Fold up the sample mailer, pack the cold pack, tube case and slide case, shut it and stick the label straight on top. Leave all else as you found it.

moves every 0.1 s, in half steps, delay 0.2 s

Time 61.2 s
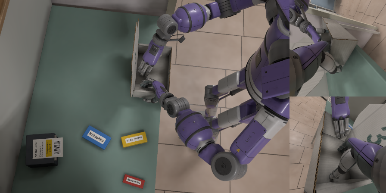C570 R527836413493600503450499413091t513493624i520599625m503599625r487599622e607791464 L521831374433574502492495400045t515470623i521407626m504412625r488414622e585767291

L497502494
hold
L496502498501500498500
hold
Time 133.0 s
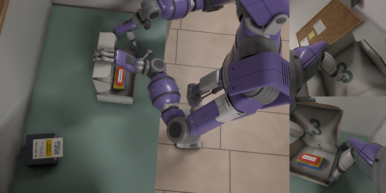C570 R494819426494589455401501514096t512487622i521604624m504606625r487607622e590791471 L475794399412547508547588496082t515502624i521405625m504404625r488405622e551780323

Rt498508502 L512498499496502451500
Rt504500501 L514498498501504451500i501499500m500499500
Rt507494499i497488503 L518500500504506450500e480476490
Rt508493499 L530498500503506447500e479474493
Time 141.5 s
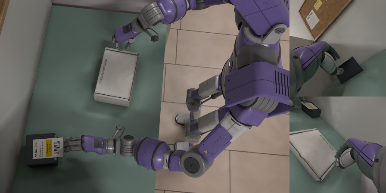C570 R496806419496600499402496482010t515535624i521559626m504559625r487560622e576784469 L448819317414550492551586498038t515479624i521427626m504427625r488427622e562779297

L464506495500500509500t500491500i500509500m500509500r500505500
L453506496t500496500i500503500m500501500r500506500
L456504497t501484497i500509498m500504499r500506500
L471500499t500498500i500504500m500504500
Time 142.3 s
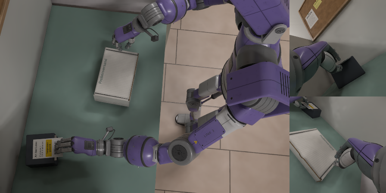C570 R496806419496600499402496482010t515535624i521559626m504559625r487560622e577784469 L438820316412547492547588497018t515469624i521437626m504436625r488436622e551778306

Lt500494499i500504499m500502500
Lt499502502i500502501m500504501r500506500
Lt500498500
Lt500498501i500503501m500505500r500506500
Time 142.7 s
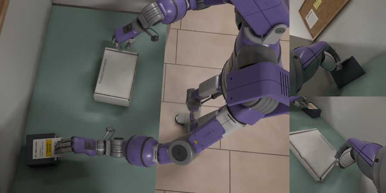C570 R496806419496600499402496482010t515535624i521559626m504559625r487560622e577784469 L438820316412547492547588497010t515464624i521441625m504438625r488437622e551778306

Lt500496500i500505500m500506500r500506500
Li500506500m500506500r500506500
Lt500496500i500506500m500505500
L500494500t500499499i500502499m500501499r500505499
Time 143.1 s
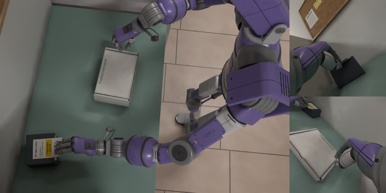C570 R496806419496600499402496482010t515535624i521559626m504559625r487560622e577784469 L438820316412547492547588497002t515462624i521445626m504445626r488445622e552778306

L498484499t501493498i500504498
R501500507 L500462500t501489496i499505497m500502498
R504498522 L502432501t501489496i499506498
R508498533 L513418514i499507497m500503499
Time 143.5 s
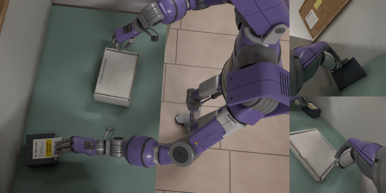C570 R496806419496600499402496482010t515535624i521559626m504559625r487560622e577784469 L437817316412547492547588497000t515461624i521447625m504447625r488450622e552778305

R507498538 L528424533500504500500
R505500530 L542444553500506500500
R502500514 L549462566499506502500i500506498
L554480573499508502500r500501500
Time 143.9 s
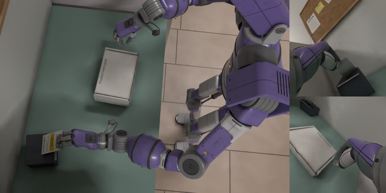C570 R498805426496600499402496482010t515535624i521559626m504559625r487560622e579783473 L441802320412548493548588497000t515459623i521448625m504447625r488451621e559777295

L554492573499508502500
L558498575500508500500e522514500
L556500574500508500500e519514503
L556500574500508500500e518516509
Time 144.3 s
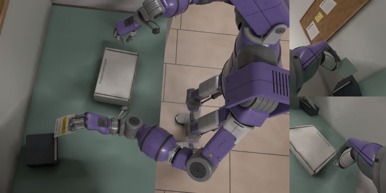C570 R498805427496600499402496482010t515535624i521559626m504559625r487560622e580782474 L453798336412547498547588494000t515459623i521448625m504447625r488452621e566780294

L557500577500508500500
L553498575500508500500
L555502576500508500500
L558500575502508501500m501504498r500501500
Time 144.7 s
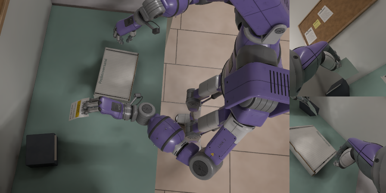C570 R497805427496600499402496482010t515535624i521559626m504559625r487560622e580783474 L465798352412547502547588491000t515459623i521448625m504447625r488452621e570783295

L556500574500508500500
L557500577500508500500e513518527
L554500573500508500500
L556500574500508500500
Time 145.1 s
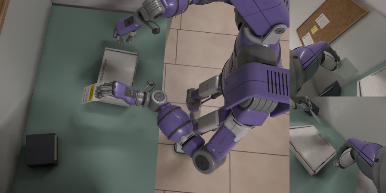C570 R498805427496600499402496482010t515535624i521559626m504559625r487560622e580783474 L477798368412547507547588489000t515459623i521448625m505448625r488453621e575788301

L556502574500508500500
L557500577500508500500
L554500573500506500500
L544502559500506500500e510512532
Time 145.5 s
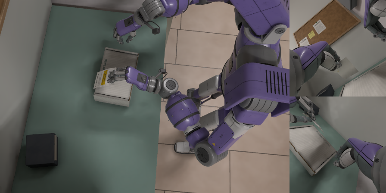C570 R498805427496600499402496482010t515535624i521559626m504559625r487560622e580783474 L489798385413547512546588486000t516459623i521448625m505448625r488453621e578792308

L523500530e500504513
hold
hold
hold
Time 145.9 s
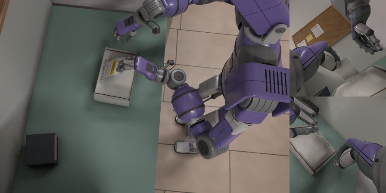C570 R498805427496600499402496482010t515535624i521559626m504559625r487560622e580782474 L496798395413547515545588485000t516459623i521448625m505448625r488453621e580795314

hold
R479496476499500497500 L500518500504498500500
R456492450498500495500 L500534500507496499500
R446490438498500495500 L508540497506496501500
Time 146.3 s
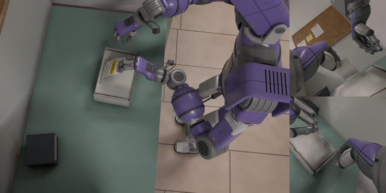C570 R497805426497600499402497482010t515535624i521559626m504559625r487560622e580783474 L496798394413547515545588485000t516459623i521448625m505448625r488453621e580795314

R448492439498500495500 L515538497504498505500
R456502437498500495500 L522540498503500508500
R464514434497500496500 L522538498503500508500
R475530435 L518536496502500505500
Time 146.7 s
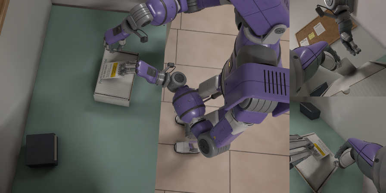C570 R487804413501600498402501482010t515535624i521559626m504559625r487560622e567783463 L498806394412545515543589490000t516459623i521448625m505448625r488453621e582796316

R485536438 L515536497500500504500
R494524463 L510522498
R498510486 L504508500500500500500
hold
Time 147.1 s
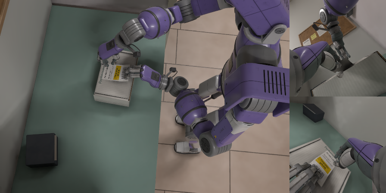C570 R482810400503600497402502482010t515535624i521559626m504559625r487560622e561783452 L501814393410540515539591490000t516459623i521448625m505448625r488453621e584796317

hold
R501524485 L498498499t501494498i499504498
R501548471 Lt500498499i500501499m500501499
R503554477 L500498500t500501500i500499500m500499500r500499500
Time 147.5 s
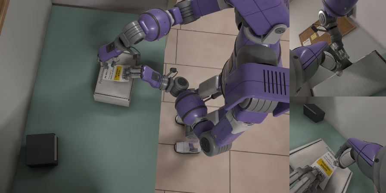C570 R482811399502600497402501482010t515535624i521559626m504559625r487560622e561784451 L502814393410541516540591490000t515459623i521448625m505448625r488453621e584796317

R502544492 L500496500t500501500i500499500m500498500r500498500
R502534501 Lt500501500i500498500m500498500r500497500
R504532502 L502498501t500501499i500497500m500497500r500497500
Rm500502501 L503498499t501504499i500492500m500493500r500493500
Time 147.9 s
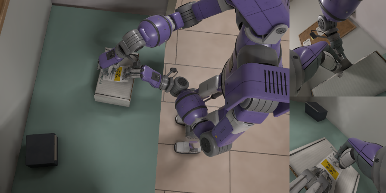C570 R482817395501600496402500482010t514533624i521559625m504559625r487560622e563785447 L502813393410541515540591490001t515463624i521447625m505446624r488452621e584796317

L503498499t501508500i500492501m500493501r500489500
Rt501499500i501503501m500504502 L505498498t500508500m500494501r500492500
L505498498i500497500r500492500
Ri501504501 L508498497t500502500
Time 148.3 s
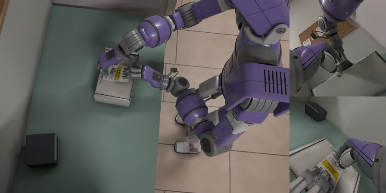C570 R481817395501600496402500482008t514535624i521557625m504557624r487560622e563786447 L502813393410541515540591490015t515469624i521439625m505440625r488443621e584796316

Rt501499501m500505503 L512496499t499500500
Ri500505502m500506503 L514496498m499500500
L519498499t499498499
Rt501498501i500506502m500507503 L524498497t499497499
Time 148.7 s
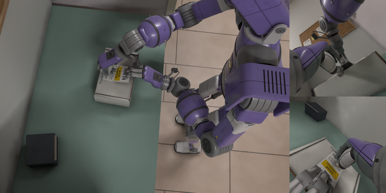C570 R481818395501600496402500482008t515535624i521557624m504557624r487560622e563786447 L503813393410541515540591490021t516474625i521437625m505438625r488437621e585796316

L527498496t499497499
L521498495t500497500
Ri501507502m500507504 L518500496
Rt501497501 L511500497
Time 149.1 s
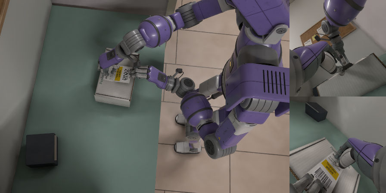C570 R482817395500600496402500482008t515535624i521558625m504558624r487560622e563786447 L509813392410541516540591490019t515471624i521437625m504438625r488437621e587796315

Rm500508504
Ri501508502
Rm499509504
Rt501496501i500509502
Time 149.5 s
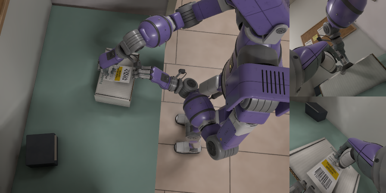C570 R482817395500600496402500482008t515535624i521558625m504558624r487560622e563786447 L511813392410541516540591490017t515469624i521437625m504438625r488437621e589796313

hold
Rm499509505 L496500500
Rt501495501i501509503m500510505 L493500501
hold
hold
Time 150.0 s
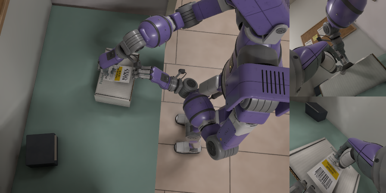C570 R482817395500600496402500482008t515535624i521558625m504558624r487560622e563786447 L511813392410541516540591490017t515469624i521437625m504438625r488437621e589796313

Rm499511505
Rt501495501i501510502
Rm499512505
R504526505t501494501i501513502m499514505r500502500 L497500494
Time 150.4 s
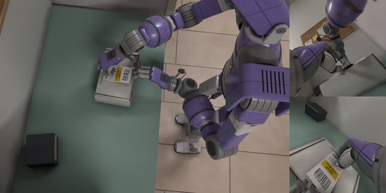C570 R482817395500600496402499482009t515534624i521558625m504558625r487560622e563786447 L510813392410541516540591490017t515469624i521437625m504438625r488437621e589796314

R505500503t501487501i500519502m500521504r500507500 L493490458500500496500
R505472503t500483500i500523501m500524503r500510500 L487480417500500491500
R512470499t499490500i500518500m500523502 L480474391498498483500e503454398
R526486493t499499500i500498499m500502499 L477474389498498474500
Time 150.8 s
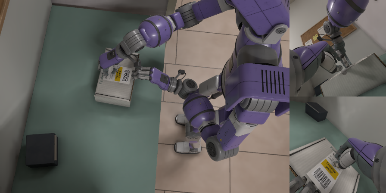C570 R483817395501600497402501482020t516529625i521566626m504563626r487563622e563786447 L510812389410542515541591490017t515469624i521437625m504438625r488437621e589795310

R537506494499500502500t499504500i500490499m500491498 L476478390496498469500
R536512496i500489499m500488498 L476478395496498469500
R524532497m500492498 L485486434498498478500
R510548498e517508507 L495496475
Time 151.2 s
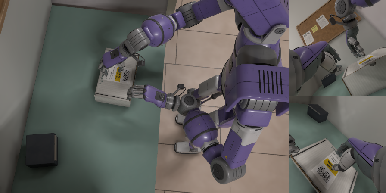C570 R487813394501600497402500482041t515521625i521575626m504578627r487570622e565787448 L506807365419557514556582489017t515469624i521437625m504438625r488437621e590784289

R502540501
hold
hold
Rm500502501
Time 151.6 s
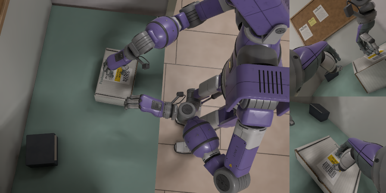C570 R490818394499600496402498482031t515523625i521569625m504569624r487570622e568788450 L504805356424564513563577489017t515469624i521437625m504438625r488437621e590777281

Rt500501500m500502502
hold
Rt500502499i499502501m500503502
hold
R505512503t501500499i499505501m500506502r500502500
R505482503501500494500m501507503
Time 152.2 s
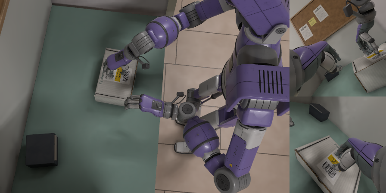C570 R490818394499600496402498482031t515523625i521569625m504568624r487570622e568788450 L504805357424564513563577489017t515469624i521437625m504438625r488437621e590778282

R512468502t500497500i500505500m501507502
R528478494i500501500m500502501
R537514494502500501500i501499500m500498499
R524542497t500500501m500497499
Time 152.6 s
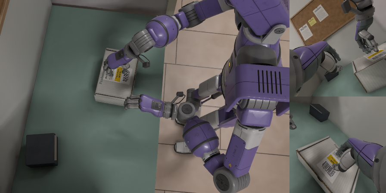C570 R491814394501600496402500482037t515523624i520574626m504575627r487572622e567788450 L504805357424564513563577489017t515469624i521437625m504438625r488437621e590778282

R507546499500500500500i500498500
R500528500
Rm500501501
Ri500501500
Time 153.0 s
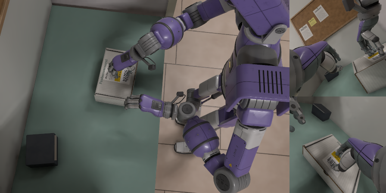C570 R495818393499600496402498482035t515522624i521571625m504571625r487572622e572790450 L504805357424564513563577489017t515469624i521437625m504438625r488437621e590778282

Rm500502501
hold
Ri500501500
R510510512t500496500i500505501m500506502r500503500
R519478537502502496500m500507502
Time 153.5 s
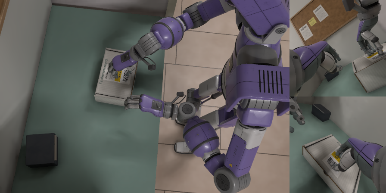C570 R495818393499600496402498482035t515522625i521571625m504571624r487572622e572790450 L504806357424564513563577489017t515469624i521437625m504438625r488437621e590778282

R529454569502506501500i500504500
R536448591502506505500t500499500i500501500m500501500
R544462602503506504500i500499500m500498500
R545468605503506504500m500498499e555474589
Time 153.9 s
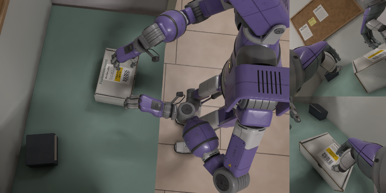C570 R500812403498600497401498484044t515518625i521577626m504578626r487575622e574790456 L504805356424564513563577489017t515469624i521437625m504438625r488437621e590778282

R544468606503506504500e561464590
R546466607502506505500e568456590
R535474584501506503500
R520488544502504501500
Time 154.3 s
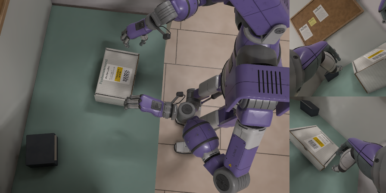C570 R509804425494600499401494489042t515518625i521575626m504576625r487575622e586784475 L504805357424564513563577489017t515469624i521437625m504438625r488437621e590778282

R503496511
hold
hold
hold
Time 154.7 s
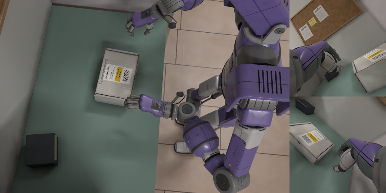C570 R512801434493600499401493491042t515518625i521575626m504576625r487575622e594779484 L504805356424564513563577489017t515469624i521437625m504438625r488437621e590778282

hold
R500504500
hold
hold
hold
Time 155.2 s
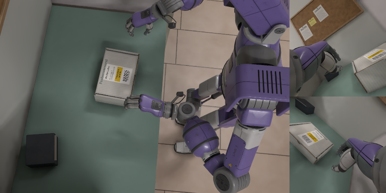C570 R512802434493600500401493491042t515518625i521575626m504576625r487575622e594779484 L504805357424564513563577489017t515469624i521437625m504438625r488437621e590778282

hold
hold
hold
hold
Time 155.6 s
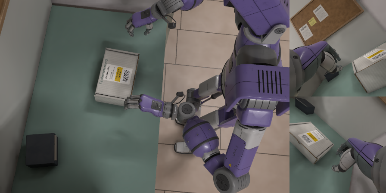C570 R512802434493600500401493491042t515518625i521575626m504576625r487575622e594779484 L504805357424564513563577489017t515469624i521437625m504438625r488437621e590778282

hold
hold
hold
hold
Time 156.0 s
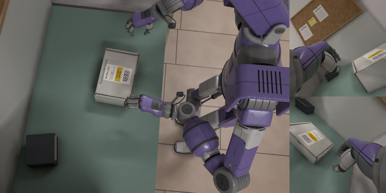C570 R512802434493600500401493491042t515518625i521575626m504576625r487575622e594779484 L504805357424564513563577489017t515469624i521437625m504438625r488437621e590778282

done
